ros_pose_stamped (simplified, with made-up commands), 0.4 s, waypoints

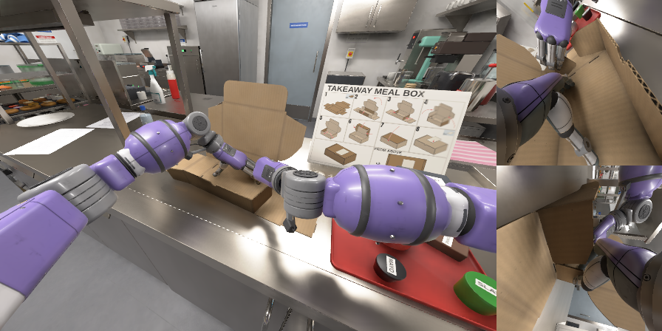R 596 28 955, 82 -22 -52, 30 95 7, 0, tips 14 38 124, 22 49 125, 5 51 125, -13 47 121. L 609 153 898, 19 -3 -98, 2 100 -2, 96, tips 14 33 110, 21 -124 112, 4 -125 113, -13 -125 110. Base. Head 13 36. Camera 186 19 1272, 80 18 -58, 22 -98 0
right_pose: {position: {x: 0.5965, y: 0.0283, z: 0.9552}, orientation: {x: 0.149, y: 0.860, z: -0.045, w: 0.486}}
right_gripper: {position: 0.0000}
right_thumb: {thumb_x: 0.0138, thumb_y: 0.0378, thumb_z: 0.1237}
right_index: {index_x: 0.0216, index_y: 0.0490, index_z: 0.1253}
right_middle: {middle_x: 0.0052, middle_y: 0.0510, middle_z: 0.1252}
right_ring: {ring_x: -0.0130, ring_y: 0.0474, ring_z: 0.1212}
left_pose: {position: {x: 0.6087, y: 0.1529, z: 0.8984}, orientation: {x: 0.011, y: 0.995, z: -0.013, w: 0.093}}
left_gripper: {position: 0.0960}
left_thumb: {thumb_x: 0.0145, thumb_y: 0.0328, thumb_z: 0.1102}
left_index: {index_x: 0.0209, index_y: -0.1235, index_z: 0.1121}
left_middle: {middle_x: 0.0040, middle_y: -0.1249, middle_z: 0.1133}
left_ring: {ring_x: -0.0126, ring_y: -0.1251, ring_z: 0.1100}
base: {forward: 0.0000, left: 0.0000, turn_left: 0.000}
head: {pan: 0.219, tilt: 0.620}

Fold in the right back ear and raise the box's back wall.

right_pose: {position: {x: 0.5915, y: 0.0289, z: 0.9491}, orientation: {x: 0.159, y: 0.891, z: -0.043, w: 0.423}}
right_gripper: {position: 0.0005}
right_thumb: {thumb_x: 0.0202, thumb_y: 0.0539, thumb_z: 0.1181}
right_index: {index_x: 0.0201, index_y: 0.0384, index_z: 0.1211}
right_middle: {middle_x: 0.0044, middle_y: 0.0435, middle_z: 0.1218}
right_ring: {ring_x: -0.0126, ring_y: 0.0474, ring_z: 0.1218}
left_pose: {position: {x: 0.6093, y: 0.1547, z: 0.8835}, orientation: {x: 0.009, y: 0.996, z: -0.014, w: 0.086}}
left_thumb: {thumb_x: 0.0174, thumb_y: 0.0268, thumb_z: 0.1142}
left_index: {index_x: 0.0203, index_y: -0.1222, index_z: 0.1137}
left_middle: {middle_x: 0.0030, middle_y: -0.1204, middle_z: 0.1157}
left_ring: {ring_x: -0.0127, ring_y: -0.1258, ring_z: 0.1093}
